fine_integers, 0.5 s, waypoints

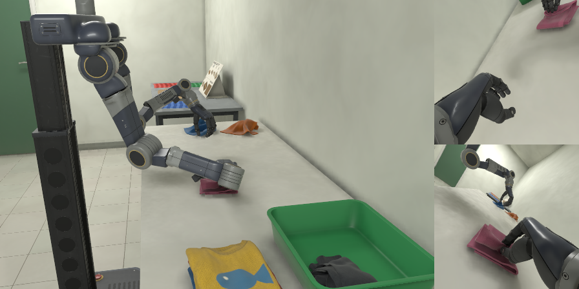R 448 -155 840, 5 56 -82, 8 82 57, 2, tips 13 36 124, 18 53 126, 5 53 127, -13 47 122, -28 49 109. L 455 289 891, 0 0 -100, -78 63 0, 32, tips 15 -23 125, 21 -70 125, 4 -70 125, -13 -70 121, -27 -73 109. Base. Camera 222 -1361 1377, 17 94 -31, 98 -18 -1
44844,-15527,84012,1440,29711,9230,210,1349,3599,12392,1781,5323,12624,512,5294,12747,-1310,4737,12162,-2800,4859,10944,45496,28873,89128,13524,-28331,-11,3154,1491,-2335,12461,2117,-6984,12527,412,-6995,12514,-1292,-7032,12135,-2738,-7266,10897,0,0,0

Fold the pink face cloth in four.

45288,-14831,83852,1517,30052,8042,7,1780,6157,11320,1907,3546,11942,507,4068,12091,-1288,4750,12122,-2793,4855,10944,45511,28858,89128,13522,-28326,-1,3166,1497,-2315,12442,2130,-7030,12535,409,-6978,12508,-1289,-6993,12159,-2731,-7271,10894,-1,9,1
